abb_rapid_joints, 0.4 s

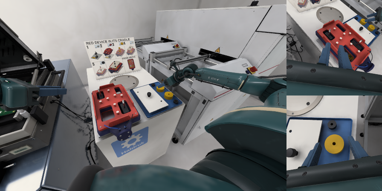R joints 61 81 -68 101 -97 40 2, 539 -408 58, 67 21 -71, 30 -95 0, 67. L joints 97 62 -82 125 -95 45 20, 468 102 228, 53 -65 -55, -77 -64 1, 20. Torso joints 380. Base. Head -27 40. Camera 105 -38 427, 68 -34 -65, -45 -89 0
T_ROB_R: MoveAbsJ [61.1,81.0,-68.2,100.9,-97.1,39.8,2.3], vmax, fine, tool0;
T_ROB_R: g_MoveTo 67.2;
T_ROB_L: MoveAbsJ [97.2,62.0,-82.0,125.0,-95.0,44.9,19.7], vmax, fine, tool0;
T_ROB_L: g_MoveTo 19.8;
Set_torso [379.7];
Set_base [0.0,0.0,0.0];
Set_head [-26.8,40.4];

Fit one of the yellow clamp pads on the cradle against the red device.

T_ROB_R: MoveAbsJ [60.3,79.8,-68.7,100.2,-98.7,38.7,3.3], vmax, fine, tool0;
T_ROB_L: MoveAbsJ [97.1,61.9,-82.0,125.0,-95.1,45.0,19.9], vmax, fine, tool0;
Set_base [0.1,0.0,0.0];
